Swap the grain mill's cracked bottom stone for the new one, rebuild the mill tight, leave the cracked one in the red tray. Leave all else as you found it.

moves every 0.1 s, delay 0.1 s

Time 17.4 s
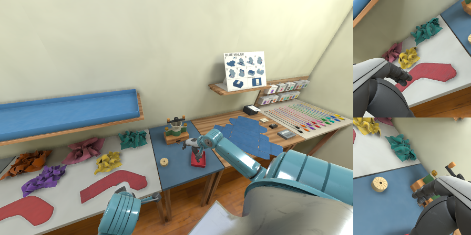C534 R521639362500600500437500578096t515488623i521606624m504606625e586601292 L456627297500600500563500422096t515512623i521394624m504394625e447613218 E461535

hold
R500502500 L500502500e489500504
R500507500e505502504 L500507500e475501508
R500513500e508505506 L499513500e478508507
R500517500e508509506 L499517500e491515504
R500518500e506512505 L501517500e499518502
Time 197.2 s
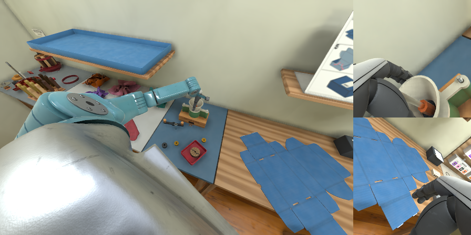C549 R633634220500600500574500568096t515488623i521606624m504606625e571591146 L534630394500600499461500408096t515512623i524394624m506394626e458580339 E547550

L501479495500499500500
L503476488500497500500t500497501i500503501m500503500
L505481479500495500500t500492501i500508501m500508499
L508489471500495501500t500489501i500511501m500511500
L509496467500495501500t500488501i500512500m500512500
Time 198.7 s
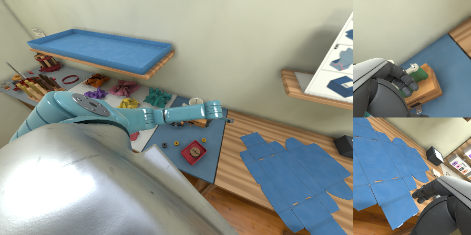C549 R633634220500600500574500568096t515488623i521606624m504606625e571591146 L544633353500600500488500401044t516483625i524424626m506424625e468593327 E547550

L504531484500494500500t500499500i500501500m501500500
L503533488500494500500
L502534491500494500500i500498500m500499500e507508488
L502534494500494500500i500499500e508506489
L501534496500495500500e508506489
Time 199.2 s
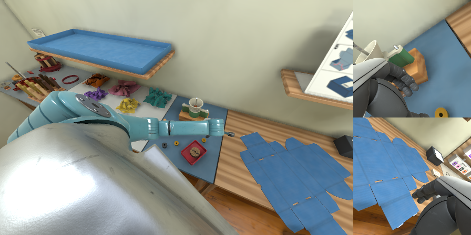C549 R633634220500600500574500568096t515488623i521606624m504606625e571591146 L546650347500600500499500400043t515482625i524424625m506424625e472598320 E547550

L500530498500496500500
L500524499
L500513500
hold
hold
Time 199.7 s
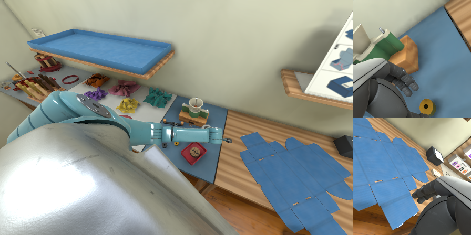C549 R633634220500600500574500568096t515488623i521606624m504606625e571591146 L546660347500600500503500400043t515482625i524424626m506424625e474600316 E547550

L500500500
hold
L500504500
L500512500
L500518500t500494500i500505500m500504500
L500519500501500500500
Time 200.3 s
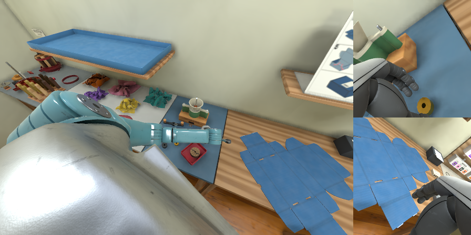C549 R633634220500600500574500568096t515488623i521606624m504606625e571591146 L546664347500600500503500400040t516481625i524425626m506425625e475601315 E547550

L500515500t500494500i500506500m500504500
L500508500t500495500i500506500m500504500
Lt499495500i500506500m500504500
Lt499495500i500506500m500504500
Lt500498500i500506500m500504501
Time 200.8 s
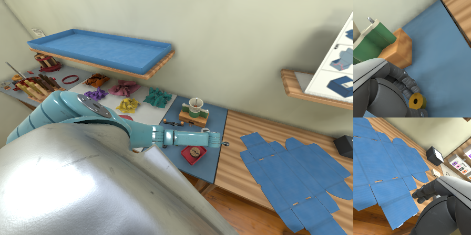C549 R633634220500600500574500568096t515488623i521606624m504606625e571591146 L546668347500600500503500400025t515473625i524434626m506432625e476601314 E547550

Lt500500499i500501499m500504500
Lm500505500
Lt501497499i500503499m500501499
Lt501491499i499506500m500502499
L500498500t501487497i499507499m500503498
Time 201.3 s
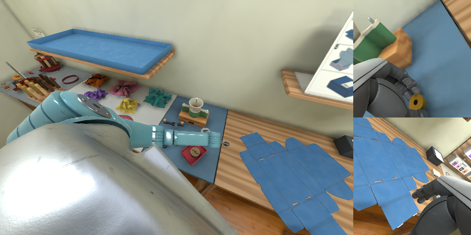C549 R633634220500600500574500568096t515488623i521606624m504606625e571591146 L546668347500600500503500400023t515474624i524436626m506435625e475601314 E547550

L500490500m500504499
L501481502
L502470511499503500500t501489498m500505498
L503462522499507500500i499507498e493487523
L505460531500509500500t501487497i499508498m500506498e494483527
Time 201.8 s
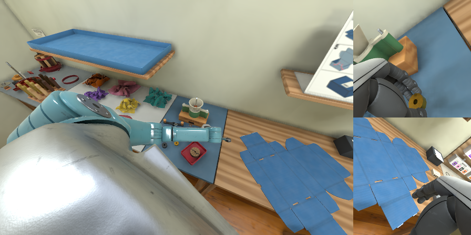C549 R633634220500600500574500568096t515488623i521606624m504606625e571591146 L546657351500600500498500400022t515473625i524437626m506435625e473598319 E547550

L506462536500510500500t501486496
L507463539500510500500
L506464540500510500500
L506465541500510500500
L506467542500509500500
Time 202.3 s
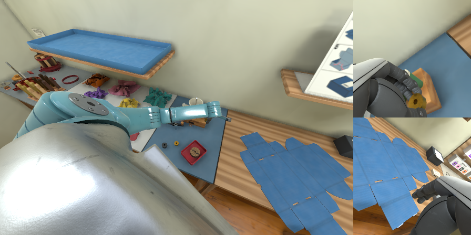C549 R633634220500600500574500568096t515488623i521606624m504606625e571591146 L550638371500600500480500402021t515472624i525437626m507435625e473588331 E547550

L506472539500509500500
L506480534500508500500
L504494523
L502506512500502499500
L500508504
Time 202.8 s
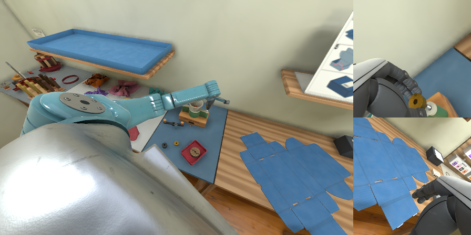C549 R633634220500600500574500568096t515488623i521606624m504606625e571591146 L552631386500600499469499405021t515472624i525437626m507435625e476582336 E547550

Lt502487496i498508497
L500501500501500500500
hold
hold
L500503499502500499500
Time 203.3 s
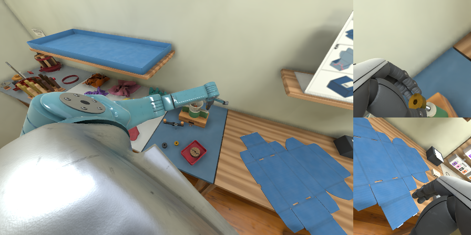C549 R633634220500600500574500568096t515488623i521606624m504606625e571591146 L552632386500600500469500405021t515472624i524437625m506435625e476582336 E547550

L500506498505500497500
L500506498
L500504499
L500504500
L500505500
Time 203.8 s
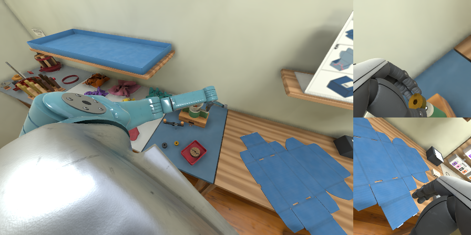C549 R633634220500600500574500568096t515488623i521606624m504606625e571591146 L552634386503600505469505405021t515472624i524437625m506435625e474584335 E547550

L500504500
hold
hold
hold
L500502500
L500504500t502490498i499506498m500504498
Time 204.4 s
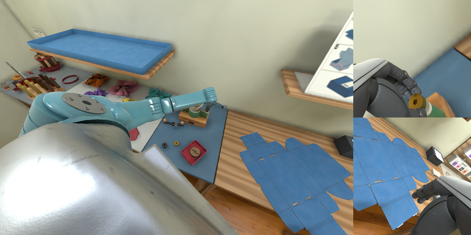C549 R633634220500600500574500568096t515488623i521606624m504606625e571591146 L552636386503600505469505405021t515472624i524437625m506435625e474584334 E547550

Lt501497499i500502499m500502499
L500501500500501500500t500501500i500499500m500499500
Lt500501500i500499500m500499500
L499500501500500500500t500501500i500498500m500498500
L495502513498499502500t500502500i500498500m500497500
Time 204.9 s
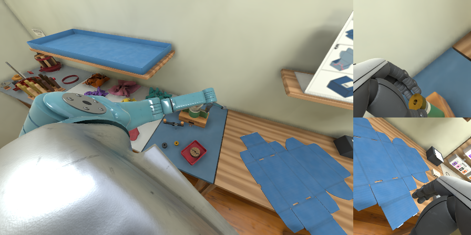C549 R633634220500600500574500568096t515488623i521606624m504606625e571591146 L552636386503600504468505405025t515475624i525435625m507433625e474584334 E547550

L493504526495499503500t500506500i500493500m500494500
L501503536t499508500i499489500m500491500
L513502536t500503499
L527499516t503499499
L533498492t505497500i500499500
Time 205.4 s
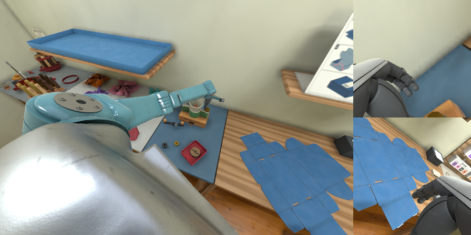C549 R633634219500600500574500568096t515488623i521606624m504606625e571591146 L555638399500600500469500405046t510485624i524424625m507424625e488577335 E547550

L516499474t507500500e500505496
L491501466t506503501e467519501
L475501480t501500501
L472501503t498500501
L484500523t496498500
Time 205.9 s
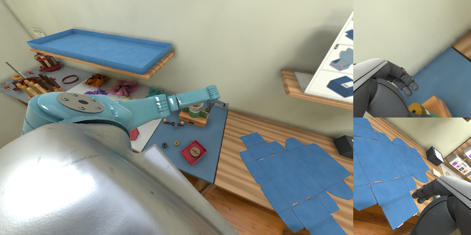C549 R633634220500600500574500568096t515488623i521606624m504606625e571591146 L553637390501600500469500405049t519488625i524424625m507424625e479581336 E547550

L501501534t495494500
L519500526t497488499
L534499503t503487500
L524499481t505492500
L499499469t504497500
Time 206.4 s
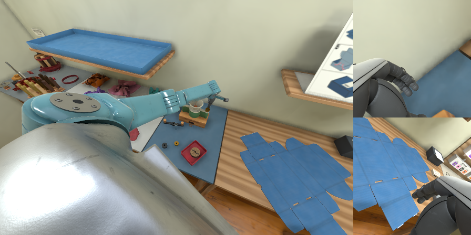C549 R632634220500600500574500568096t515488623i521606624m504606625e570591146 L560638396500600500469500405041t514479624i524424625m507424625e490576334 E547550

L479500474t502502500
L472501494t499505500
L476501516t495507500
L491501531t491503500
L510499533t491494500
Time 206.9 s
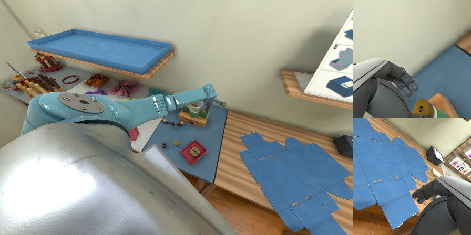C549 R633634220500600500574500568096t515488623i521606624m504606625e571591147 L551638395500600500469500405056t515495624i524424625m507424625e480580337 E547550

L528496514t497487500
L530494489t503488500
L510498470t506493500e490509498
L486503467t506499500
L472505488t503507501
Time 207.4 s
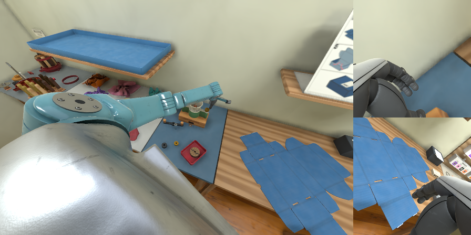C549 R633634220500600500574500568096t515488623i521606624m504606625e570591146 L558636390501600501469501405032t518471623i524424625m507424625e483580335 E547550

L472506513t498511501
L488504532t493509501
L505502535t489499500
L522497519t490485500
L530494499t499476500
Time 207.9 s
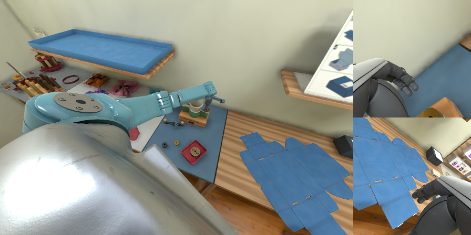C549 R633634220500600500574500568096t515488623i521606624m504606625e571591146 L555637399499600500469499405055t505494623i524424625m507424625e487577336 E547550

L516497474t508482500
L494500464t513492501
L475503483t509503501
L473504508t503517504
L484505528499499502500t494522504
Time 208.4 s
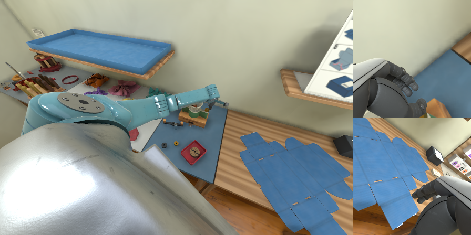C549 R633634220500600500574500568096t515488623i521606624m504606625e570591146 L554636391502600501468501405026t530465621i524424625m507424625e479581336 E547550

L498504533499498503500t490524504
L508497517500493502500t485521503
L515488492500487500500t485517501
L503490472501484500500t486511499e497508496
L488499463500483501500t489510499e481517496
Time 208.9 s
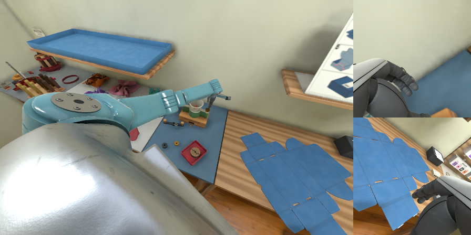C549 R633634220500600500574500568096t515488623i521606624m504606625e571591146 L557634394500600500484500401051t513489624i524424625m507424625e488578335 E547550

L484508473500482501500t499497500e488515494
L491512487500483500500t505492501e504507492
L498509496500490500500t506492501e508502494
L500504499t504495500
hold
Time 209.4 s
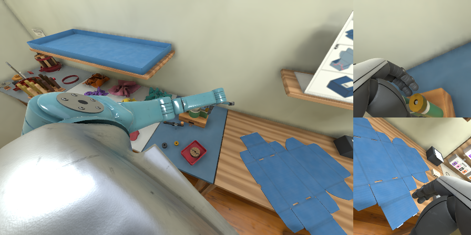C549 R633634220500600500574500568096t515488623i521606624m504606625e571591146 L552637386500600500506500400045t514484625i524424625m507424625e486582332 E547550

hold
hold
L500500500500521500500
L499500502500539500500
L494500513500531500500
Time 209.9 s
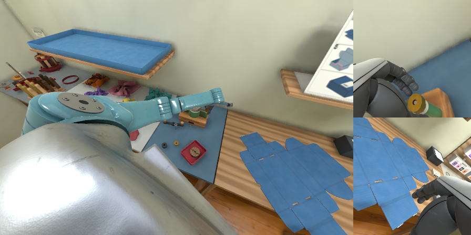C549 R633634220500600500574500568096t515488623i521606624m504606625e571591146 L552638386500600500479500402044t515483624i524424625m507424625e479583335 E547550

L493500525
L503500533
L513498532500499500500
L521491515500493499500t503493500
L522485492500486499500t506493500
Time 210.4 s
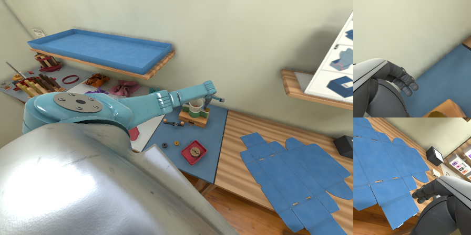C549 R633634219500600500574500568096t515488623i521606624m504606625e571591146 L555636399499600500472499404044t512483624i524424625m507424625e487576336 E547550

L505489472500483500500t505497500
L486498464501482500500t501500500e480518497
L483508473501482500500
L491513487500483500500t499502500
L498510495499489501500
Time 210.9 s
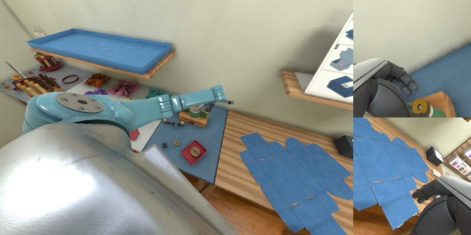C549 R633634220500600500574500568096t515488623i521606624m504606625e571591146 L553636387500600500503500400043t516482624i524424625m507424625e486581333 E547550

hold
hold
hold
hold
Lt500497500i500503500m500503500
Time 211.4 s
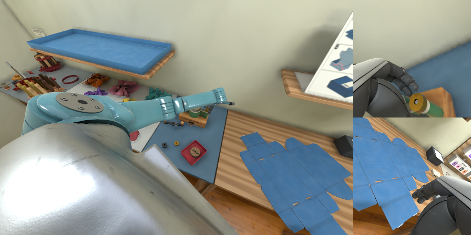C549 R633634220500600500574500568096t515488623i521606624m504606625e571591146 L552637386499600499507500400044t515483624i524424625m507424625e487582332 E547550

Lt500495500i500505500m500505500
Li500505500m500505500
Lt500496500i500505500m500505500
Lt500496500i500505500m500505500
Li500505500m500505500
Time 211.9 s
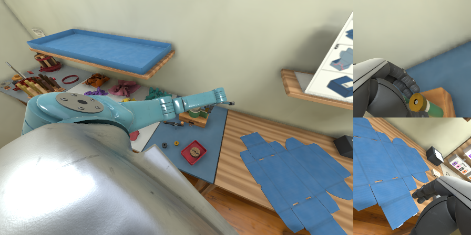C549 R633634220500600500574500568096t515488623i521606624m504606625e571591146 L552637386499600500507500400031t515477624i524431625m507431625e486582332 E547550

Lt500496500i500505500m500505500
Lt500496500i500505500m500505500
Lt500499500i500505500m500505500
L500500500500502500500t500495499i499503499m500503499
L501500500500512499500t501484496i499507498m499507497
L501500499500523499500t502474491i498512495m499511494
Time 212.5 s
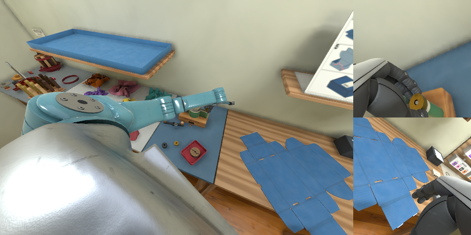C549 R633634220500600500574500568096t515488623i521606624m504606625e571591146 L552637386499600500504500400023t516474624i524436626m507436626e484582333 E547550

L500500499500529500500t502472490i498513495m499512494
L501500500500530500500t501476492m500510496
L501499500500530500500t500475491i498515495m500510496
L501499500500530499500t498475491
L502500499499531499500
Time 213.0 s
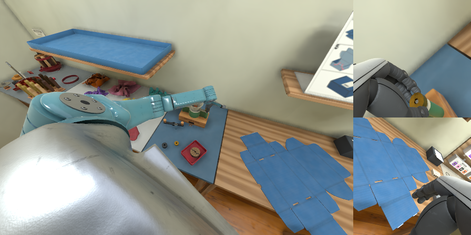C549 R633634220500600500574500568096t515488623i521606624m504606625e571591146 L552637386499600500454500411020t519472624i523435625m506439624e472581337 E547550

L502500499499529500500e488489509
L502499498500522500500
L502499499500515499500t494475491
L502499498500512499500
L502499498500511500500
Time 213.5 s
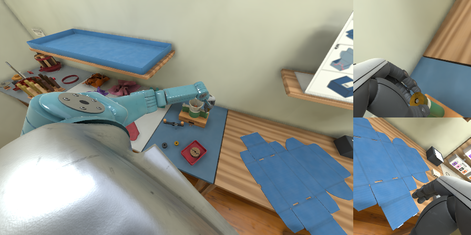C549 R633634219500600500574500568096t515488623i521606624m504606625e571591146 L552637387500600500424500435018t522471624i524435625m505440624e468578340 E547550

L502499498499511500500t491476491m501507497
L502499498499511500500
L502499498500511500500
L502499498500511500500t490476491
L502499497500511500500
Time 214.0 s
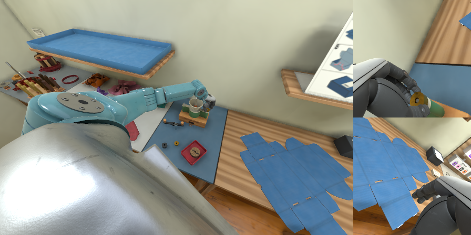C549 R633634219500600500574500568096t515488623i521606624m504606625e571591146 L552637387500600500413500450018t521471624i524435625m505441624e468576341 E547550

L502499497499511500500t489476491m501506497
L502499497499511500500
L502499497500511500500t488476490
hold
L503499497499504500500
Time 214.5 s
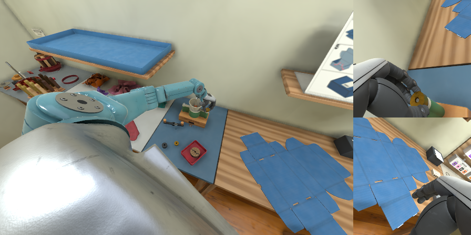C549 R633634219500600500574500568096t515488623i521606624m504606625e571591146 L552637387500600501406501466018t520471624i524434626m505440624e470575342 E547550

L500500499500500500500
Lt488475490
hold
hold
hold
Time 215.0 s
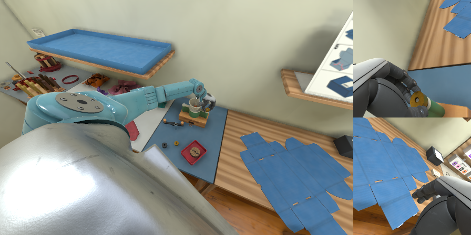C549 R633634220500600500574500568096t515488623i521606624m504606625e571591146 L552638387501600501406501465019t519471624i524434626m505440624e469576342 E547550

L502499498t490479492i498514495m501505497
L503499497499501501500t495491498i499506499m501502499
Lt500501500i500499500m500499500
Lt500501500
Lt499501500i500498500m500498500
L501498496t499501500i500498500m500497500
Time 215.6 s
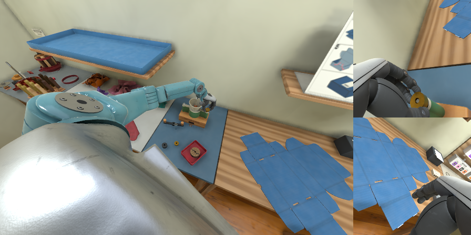C549 R633634219500600500574500568096t515488623i521606624m504606625e571591146 L552637387500600500406500465024t519474624i525433626m505438625e470575342 E547550

L499491495500499500500t499503500i500496500m500495500
L493484495500496500500t499502500i500497500m501495500
L483486488500491500500t498507500i499493500m501489500
L474494479499485501500t497506500m501491500
L469502473499482501500
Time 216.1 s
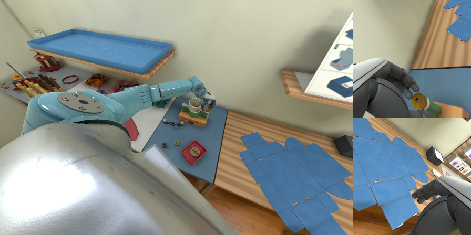C549 R633634220500600500574500568096t515488623i521606624m504606625e571591146 L546632381499600500411499454040t517480624i524425626m506426625e459575343 E547550

L468506472500481500500
L468509472500481500500
L469510473500481500500
L469512473500481500500
L469513473499480500500
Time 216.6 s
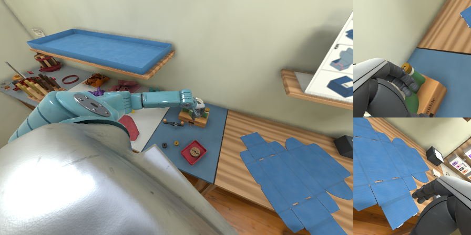C549 R633634220500600500574500568096t515488623i521606624m504606625e571591146 L529637367499600501432500427043t516482624i524424626m506424625e441579337 E547550

L470514473499480500500
L470514474500481500500
L470516474500481500500e484506487
L470517474500481500500
L471518475500481500500
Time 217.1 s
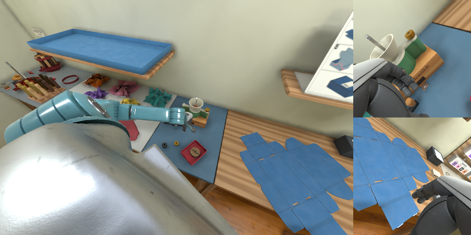C549 R633634220500600500574500568096t515488623i521606624m504606625e571591146 L513644353500600500462500408043t516482624i524424626m506424625e431582330 E547550

L472520475500481501500
L474523477500481501500
L477526480500483500500
L485525487500488500500
L493521494500494501500
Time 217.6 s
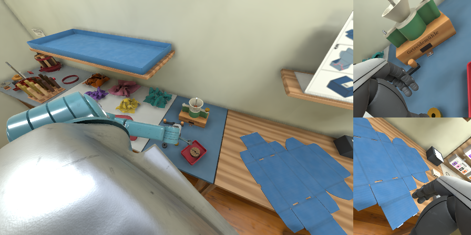C549 R633634220500600500574500568096t515488623i521606624m504606625e571591146 L501656342500600500491500400043t516482624i524424626m506424625e427590320 E547550

L499513499
hold
hold
hold
hold
L501509499500499499500
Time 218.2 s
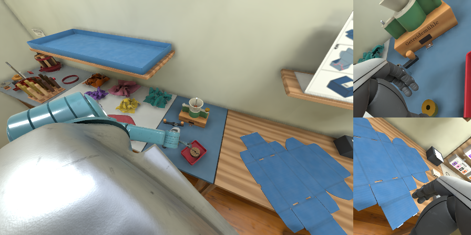C549 R633634220500600500574500568096t515488623i521606624m504606625e571591146 L500660342499600500493500400043t516482624i524424626m506424625e428591318 E547550

L501518498t500497500i500504499m500502500
L501521498t500495500i500506499m500504500e506506497
L500518499i500505500m500504501
L501511500t499496500i500504500m500504500
Lt499496500i500504500m500504500
